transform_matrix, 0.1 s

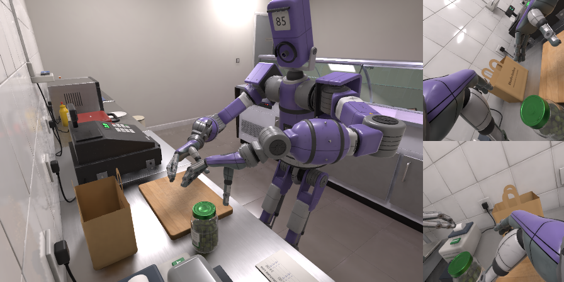R 593 61 184, 19 83 -52, 98 -18 8, 96, tips 15 -12 123, 21 106 124, 4 106 125, -13 107 122. L 630 228 217, 50 -1 -87, -59 73 -34, 96, tips 15 12 123, 21 -106 124, 4 -106 125, -13 -107 122. Camera 912 704 589, -50 -78 -38, -84 54 -2
right matrix: 0.025 0.981 0.191 0.593 0.528 -0.176 0.831 0.061 0.849 0.080 -0.522 0.184; gripper: 0.096; thumb: 0.015 -0.012 0.123; index: 0.021 0.106 0.124; middle: 0.004 0.106 0.125; ring: -0.013 0.107 0.122
left matrix: -0.639 -0.588 0.496 0.630 -0.679 0.734 -0.005 0.228 -0.361 -0.341 -0.868 0.217; gripper: 0.096; thumb: 0.015 0.012 0.123; index: 0.021 -0.106 0.124; middle: 0.004 -0.106 0.125; ring: -0.013 -0.107 0.122

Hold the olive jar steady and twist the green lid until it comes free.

right matrix: 0.037 0.986 0.164 0.598 0.502 -0.160 0.850 0.082 0.864 0.051 -0.501 0.155
left matrix: -0.788 -0.543 0.290 0.624 -0.568 0.823 -0.005 0.217 -0.236 -0.169 -0.957 0.206
